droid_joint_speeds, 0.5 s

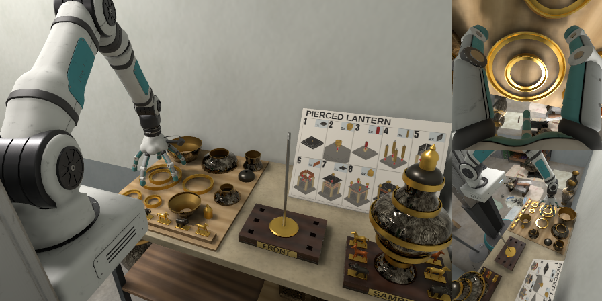R joints -19 50 95 0 36 -122, 592 186 47, 0 0 -100, -78 62 0, 158, tips 0 -97 143, 92 -30 143, 56 77 143, -56 77 143, -92 -30 143. Torso joints 760. Base. Camera -187 -435 641, 80 36 -48, 38 -92 -5

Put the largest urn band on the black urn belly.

[0.00, 0.10, -0.04, 0.00, -0.05, -0.01, 0.00, 0.000, 0.000, 0.000, 0.000, 0.000, 0.000, 0.000, 0.000, 0.000, 0.000, 0.000, 0.000, 0.000, 0.000, 0.000, 0.000, 0.000, 0.000, 0.000]
